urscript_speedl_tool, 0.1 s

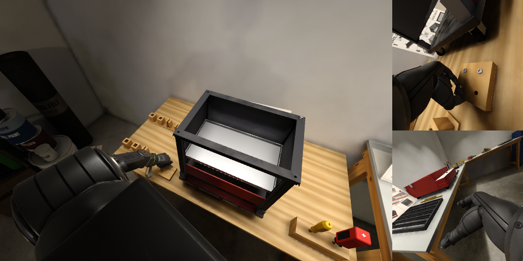R 595 618 -188, 56 43 71, 79 0 -62, 81, tips 13 -10 103, 18 85 105, 3 89 105, -11 90 102, -24 87 86. L -170 830 462, -5 98 18, -92 3 -40, 1, tips 14 -28 90, 15 -47 92, 6 -36 57, -8 -35 51, -18 -34 45. Base. Head 41 49. Camera 856, 0 75 66, 100 0 0

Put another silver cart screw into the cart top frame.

speedl(in_tool([0.000, 0.000, 0.000, 0.00, 0.00, 0.00]), a=5) # right
rq_move(0) # right
set_thumb([0.000, 0.000, 0.000]) # right
set_index([0.000, 0.000, 0.000]) # right
set_middle([0.000, 0.000, 0.000]) # right
set_ring([0.000, 0.000, 0.000]) # right
set_little([0.000, 0.000, 0.000]) # right
speedl(in_tool([-0.003, -0.007, -0.002, 0.00, 0.00, 0.00]), a=5) # left
rq_move(255) # left
set_thumb([0.000, 0.000, 0.000]) # left
set_index([0.000, 0.000, 0.000]) # left
set_middle([0.000, 0.000, 0.000]) # left
set_ring([0.000, 0.000, 0.000]) # left
set_little([0.000, 0.000, 0.000]) # left
set_base([0.000, 0.000, 0.00])
set_head([0.00, 0.00])
